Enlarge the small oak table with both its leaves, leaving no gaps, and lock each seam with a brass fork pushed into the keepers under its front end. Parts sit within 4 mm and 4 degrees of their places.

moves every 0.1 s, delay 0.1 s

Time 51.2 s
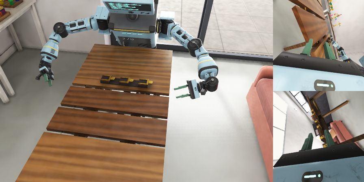C543 R345747539537501407526596511039e353705646 L556724486404527493475424560039e599695566

R476469530503502507500 L479488521493514489500
R486463523503499509500 L475488522494514489500
R497460514504497512500 L473489523493515489500
R513463503504493513500 L474491523491515489500e502482504
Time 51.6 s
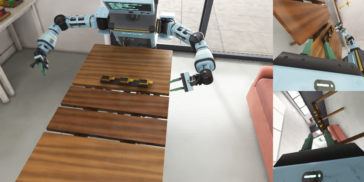C543 R337732551535510407515598516039e351698663 L547718496410543510478436573039e600685567

R527469494504490512500 L476493522490514489500e504486505
R539478487504488511500 L478497521488514489500e503485504
R546485484504487511500e499498495 L478500521486515489500e502487504
R550494484504487509500e499500483 L479502520484515490500e503491504
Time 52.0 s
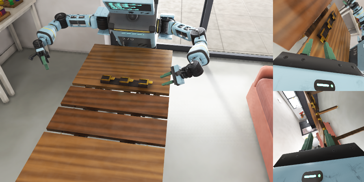C543 R350719547546522414494597522039e352695667 L536716506422560520486453587039e601677569

R552503485504487506500e498501480 L482506518483515490500
R553506486504486505500e499499478 L483507516481515491500
R551508488504487504500e500498476 L484509514481514492500e505497506
R549508489503488503500 L486508512482512493500e506500504
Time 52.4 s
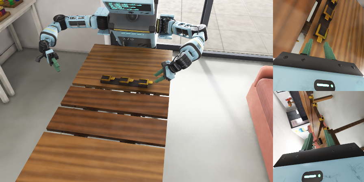C543 R373721541559532426480595525039e351695659 L528719513437575518503480598039e602672571

R541507490503490503500 L490508509485509495500e506500504
R528505494502493502500 L493504506489507497500e504502502
R513502497501497501500 L498502502495503498500e502504500
R505501499 L499501500
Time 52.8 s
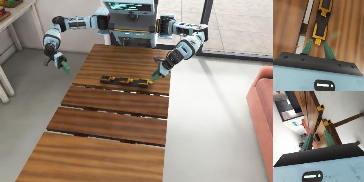C543 R388723537567537436473593526039e352694650 L525721517444582509516499599039e605673572

L499500501500500500500
hold
hold
R500500500
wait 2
L500504500
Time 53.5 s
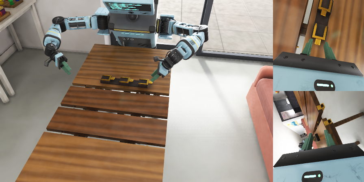C543 R389723537567538436473593526039e352694649 L524722517444582509516500599039e605673572

L500509500500501500500
L500517500500502500500
L499522501
L497519501500501500500
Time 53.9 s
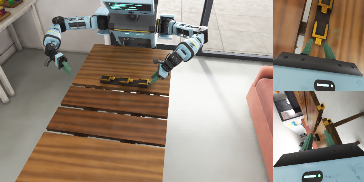C543 R389723537567538436473593526039e352694649 L524727517444582510517500598039e605675572

L496513501
L496508501
L497505500
hold
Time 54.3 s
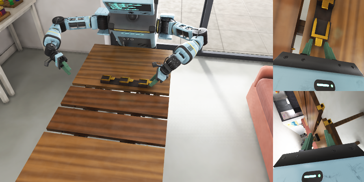C543 R389723537567538436473593526039e352694649 L523732518444582510518500598039e604678571

hold
hold
L500500500500500500461
hold
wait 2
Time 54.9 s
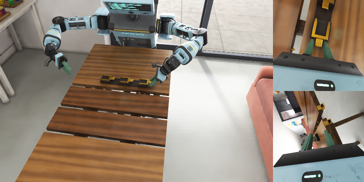C543 R389723537567538436473593526039e352694649 L522733517444582510518500598023e604678570

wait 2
L500499500
L500497500
L500491500
L500484500
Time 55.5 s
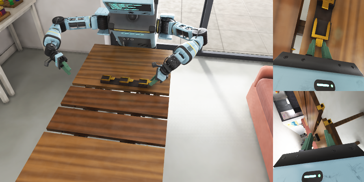C543 R389723537567538436473593526039e352694649 L522732517444582511518500598021e604678570

R500500500 L501480501500497500500
L504480502500493500500
L507484502500488501500
L510491503500482501500e521500516
